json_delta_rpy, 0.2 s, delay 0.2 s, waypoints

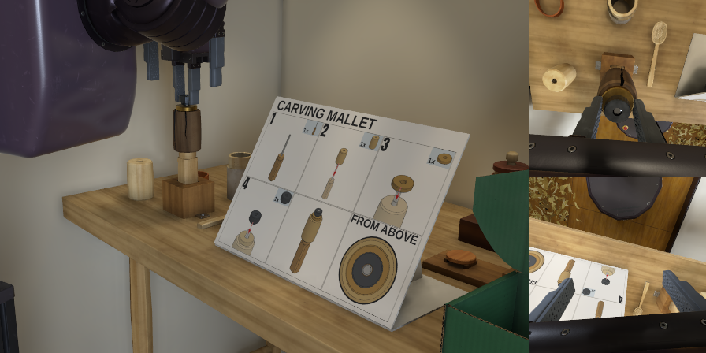R 300 -70 331, 0 0 -100, 0 100 0, 110. L 560 119 245, 0 -1 -100, -31 -95 1, 38. Base. Camera -545 -710 470, 83 48 -27, 51 -86 1

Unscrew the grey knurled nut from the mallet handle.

{"right": {"position": {"x": 0.0, "y": -0.8, "z": 0.0}, "rotation": {"roll": 0.0, "pitch": -0.1, "yaw": 0.0}}, "left": {"position": {"x": -1.1, "y": -0.3, "z": -0.2}, "rotation": {"roll": 0.1, "pitch": -0.2, "yaw": -51.4}, "grip": 0.34}}
